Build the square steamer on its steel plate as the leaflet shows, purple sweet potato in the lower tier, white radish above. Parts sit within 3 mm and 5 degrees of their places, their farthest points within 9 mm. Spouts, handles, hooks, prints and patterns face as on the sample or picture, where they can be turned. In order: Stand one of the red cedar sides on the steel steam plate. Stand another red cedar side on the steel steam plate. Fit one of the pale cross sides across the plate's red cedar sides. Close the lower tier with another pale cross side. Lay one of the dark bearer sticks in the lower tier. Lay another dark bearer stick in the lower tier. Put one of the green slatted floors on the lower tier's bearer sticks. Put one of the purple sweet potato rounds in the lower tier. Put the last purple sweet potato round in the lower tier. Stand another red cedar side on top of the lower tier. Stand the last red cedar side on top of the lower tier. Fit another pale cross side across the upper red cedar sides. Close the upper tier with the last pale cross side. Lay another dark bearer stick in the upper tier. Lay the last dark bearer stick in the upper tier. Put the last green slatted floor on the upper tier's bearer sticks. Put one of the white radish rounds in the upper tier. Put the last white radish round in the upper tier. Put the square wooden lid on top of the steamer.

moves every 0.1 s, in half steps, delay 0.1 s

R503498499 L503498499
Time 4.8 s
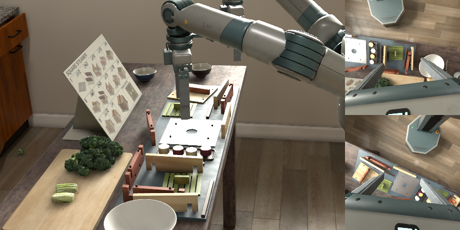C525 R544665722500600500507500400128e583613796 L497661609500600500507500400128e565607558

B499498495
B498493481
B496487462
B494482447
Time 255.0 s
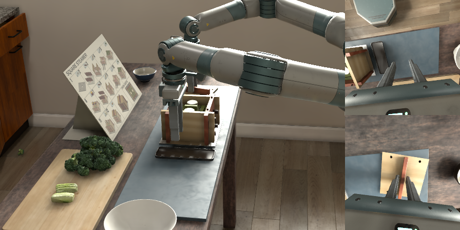C525 R508729793500600500543500590024e590648816 L492697637500600500479500402046e547623571

L503498499
R501498498500502500476
hold
hold
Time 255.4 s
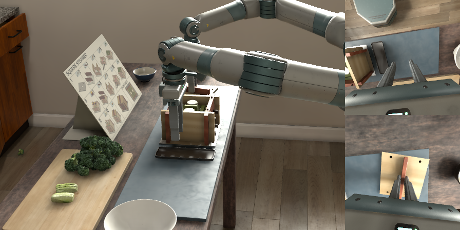C525 R508729793500600500544500590012e590648816 L492697637500600500479500402046e547623571

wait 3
R502480497e493490493
R502458494e496478492
R503428485500498500500e493466488
R502410472e494458484
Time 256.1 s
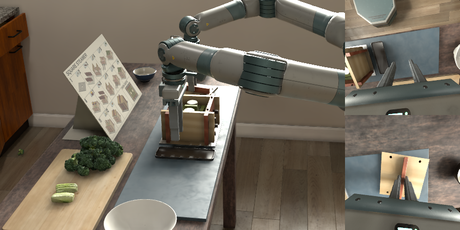C525 R508725792500600500544500590012e590644816 L492697637500600500479500402046e547623571

R502400451500496500500e487454477
R499400430500494500500e479450467
R498408407500492500500
R496422391500490500500
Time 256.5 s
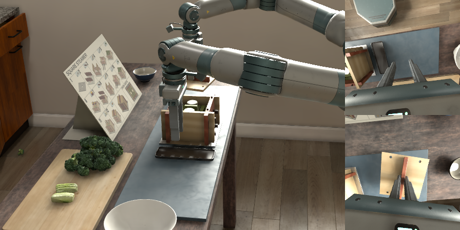C525 R508709783500600500541500591012e588636812 L492697637500600500479500402046e547623571

R496436381500490500500
R495448376500490500500
R495460371500490500500
R496468370500488500500
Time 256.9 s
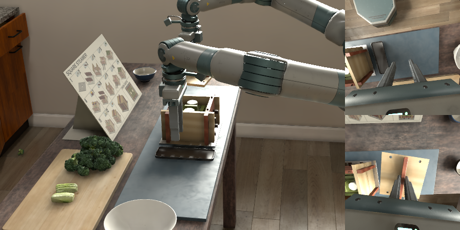C525 R507698763500600501536500593012e581630802 L492697637500600500479500402046e547623571

R496472367500488500500e452478424
R496472367498490499500e453478420
R496474367497490501500e453480415
R497476368499490502500
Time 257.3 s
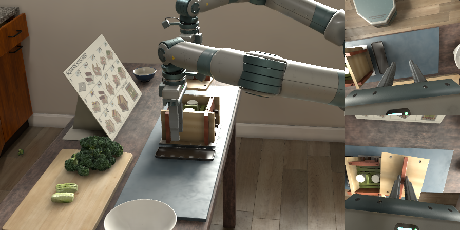C525 R506694740500600501530499595012e574625789 L492697637500600500479500402046e547622571

R495478371499488502500
R496480374500490500500
R497494390500490500500
R498512410
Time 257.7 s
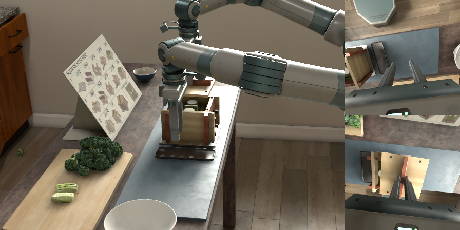C525 R505690717500600500523500597012e567623773 L492697637500600500479500402046e547623571

R499526444499496502500
R500530471
R503522492
hold
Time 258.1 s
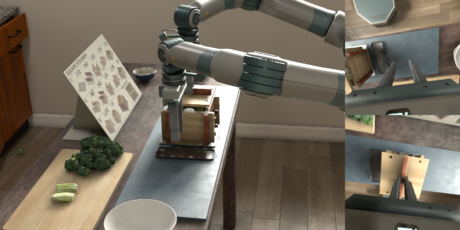C525 R504695707500600501521500598012e564625768 L492697637500600500479500402046e547623571

hold
hold
hold
hold
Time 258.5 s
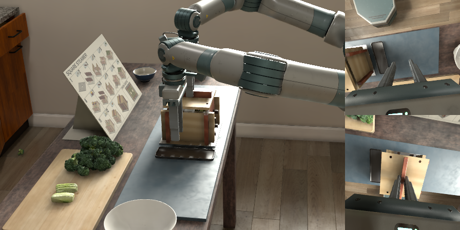C525 R504696707500600500521500598012e564626768 L492697637500600500479500402046e547623571

R502498504
R504498505
hold
hold
hold
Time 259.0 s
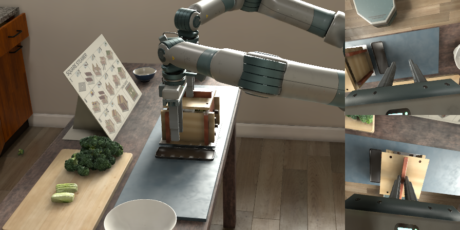C525 R504696707500600500521500598012e564626769 L492697637500600500479500402046e547623571

hold
R503498502500498500500
R503502502
R503506502
R503510502
R503510502
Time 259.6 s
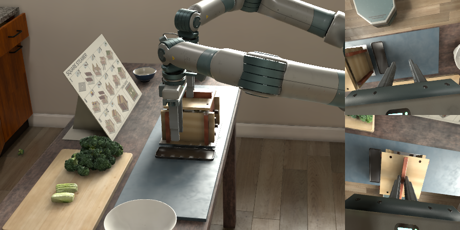C525 R504697708500600500520500598012e564626769 L492697637500600500479500402046e547623571

R503512502
R503512502
R503512502
hold
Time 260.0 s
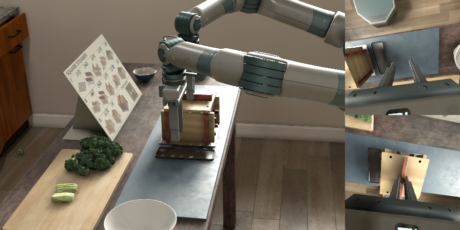C525 R505699708500600500520500598012e564627769 L492697637500600500479500402046e547623571

hold
hold
hold
R502500501500500500510
hold
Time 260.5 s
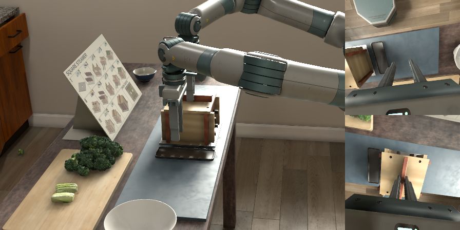C525 R505700708500600500520500598023e564628769 L492697637500600500479500402046e547623571

R502498501
hold
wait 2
R503494502
R503476502
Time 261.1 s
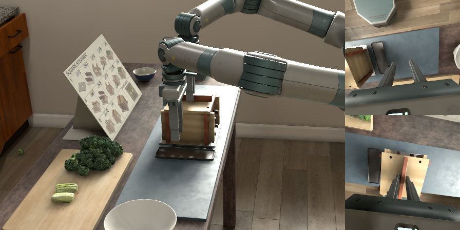C525 R504700708500600500520500598022e564628769 L492697637500600500479500402046e547623571

R503454502
R504426501
R510410500500498500540
R519408496500498500540
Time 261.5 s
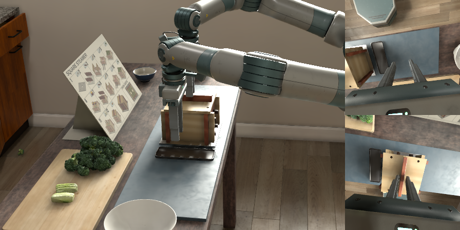C525 R505691708500600500520500598025e565623768 L492697637500600500479500402046e547623571

R529418496500500500530
R535436495
R531454497
R523474498
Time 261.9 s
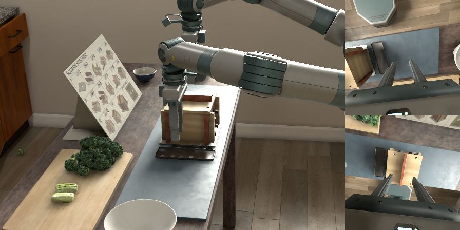C525 R509678707500600500520500598070e568616768 L492697637500600500479500402046e547623571

hold
hold
hold
hold
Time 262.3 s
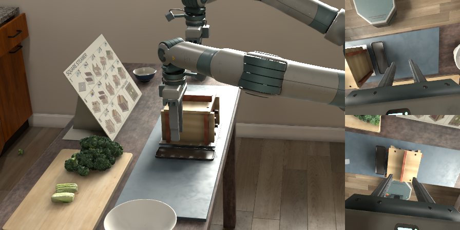C525 R511676706500600500520500598070e569615769 L492697637500600500479500402046e547623571

hold
hold
hold
hold
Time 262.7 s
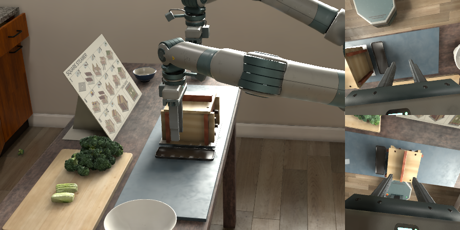C525 R511676706500600500520500598070e569615769 L492697637500600500479500402046e547623571

hold
hold
hold
hold
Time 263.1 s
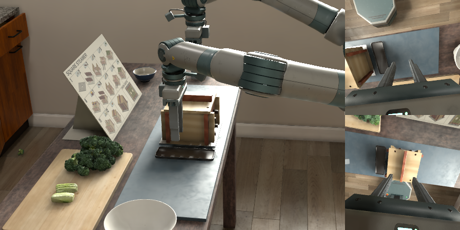C525 R511676706500600500520500598070e569615769 L492697637500600500479500402046e547623571

done
